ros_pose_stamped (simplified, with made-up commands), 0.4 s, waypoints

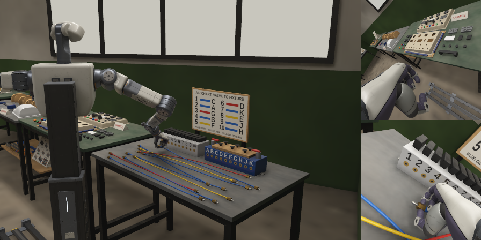R 376 -524 27, 9 6 -99, 58 -81 0, 1, tips 18 35 106, 19 57 106, 6 43 64, -9 41 58, -21 40 52. L 502 253 317, 0 0 -100, -100 0 0, 15, tips 17 -25 106, 17 -68 107, 6 -44 74, -10 -40 66, -21 -39 60. Base. Camera -1789 -329 728, 96 -15 -22, -15 -99 0
right_pose: {position: {x: 0.3760, y: -0.5242, z: 0.0271}, orientation: {x: -0.951, y: -0.305, z: -0.051, w: 0.015}}
right_gripper: {position: 0.0005}
right_thumb: {thumb_x: 0.0177, thumb_y: 0.0349, thumb_z: 0.1057}
right_index: {index_x: 0.0189, index_y: 0.0574, index_z: 0.1064}
right_middle: {middle_x: 0.0064, middle_y: 0.0434, middle_z: 0.0640}
right_ring: {ring_x: -0.0094, ring_y: 0.0407, ring_z: 0.0576}
right_little: {little_x: -0.0213, little_y: 0.0405, little_z: 0.0520}
left_pose: {position: {x: 0.5022, y: 0.2534, z: 0.3168}, orientation: {x: 0.707, y: -0.707, z: 0.000, w: 0.001}}
left_gripper: {position: 0.0154}
left_thumb: {thumb_x: 0.0170, thumb_y: -0.0255, thumb_z: 0.1063}
left_index: {index_x: 0.0172, index_y: -0.0683, index_z: 0.1074}
left_middle: {middle_x: 0.0065, middle_y: -0.0435, middle_z: 0.0744}
left_ring: {ring_x: -0.0100, ring_y: -0.0398, ring_z: 0.0662}
left_little: {little_x: -0.0209, little_y: -0.0387, little_z: 0.0595}
base: {forward: 0.0000, left: 0.0000, turn_left: 0.000}

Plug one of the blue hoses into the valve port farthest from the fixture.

right_pose: {position: {x: 0.3088, y: -0.4753, z: 0.0224}, orientation: {x: -0.951, y: -0.305, z: -0.050, w: 0.016}}
right_gripper: {position: 0.0000}
right_thumb: {thumb_x: 0.0215, thumb_y: 0.0588, thumb_z: 0.0883}
right_index: {index_x: 0.0239, index_y: 0.0349, index_z: 0.0904}
right_middle: {middle_x: 0.0063, middle_y: 0.0448, middle_z: 0.0627}
right_ring: {ring_x: -0.0104, ring_y: 0.0415, ring_z: 0.0568}
right_little: {little_x: -0.0214, little_y: 0.0417, little_z: 0.0509}
left_pose: {position: {x: 0.5017, y: 0.2535, z: 0.3169}, orientation: {x: 0.707, y: -0.707, z: 0.000, w: 0.000}}
left_gripper: {position: 0.0161}
left_thumb: {thumb_x: 0.0164, thumb_y: -0.0246, thumb_z: 0.1063}
left_index: {index_x: 0.0170, index_y: -0.0687, index_z: 0.1070}
left_middle: {middle_x: 0.0065, middle_y: -0.0435, middle_z: 0.0746}
left_ring: {ring_x: -0.0100, ring_y: -0.0397, ring_z: 0.0662}
left_little: {little_x: -0.0206, little_y: -0.0388, little_z: 0.0596}
base: {forward: 0.0001, left: 0.0001, turn_left: 0.000}
